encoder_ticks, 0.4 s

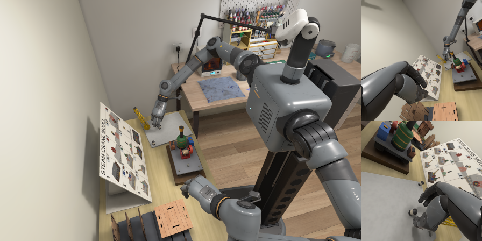R joints 45 85 -83 88 -35 28 84, 536 -344 61, 15 -8 -98, 48 88 0, 38, tips 17 19 124, 26 74 125, 6 74 124, -13 40 66. L joints -19 67 20 115 -61 58 126, 436 263 296, 20 -36 -91, -54 74 -41, 4, tips 17 -36 124, 24 -57 124, 6 -56 125, -13 -57 121. Torso joints 699. Base. Camera 525 620 948, -9 -73 -68, -99 13 -1
2563,3016,1109,3046,1655,2368,3008,38,17,19,124,26,74,125,6,74,124,-13,40,66,1833,2815,2273,3356,1356,2710,3487,4,17,-36,124,24,-57,124,6,-56,125,-13,-57,121,699,0,0,2048

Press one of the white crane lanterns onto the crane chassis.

2537,2987,1115,3021,1668,2355,2978,24,17,27,124,26,65,125,6,67,124,-13,41,66,1833,2815,2273,3356,1356,2711,3487,4,17,-36,123,24,-56,124,6,-57,125,-14,-58,121,699,0,0,2048
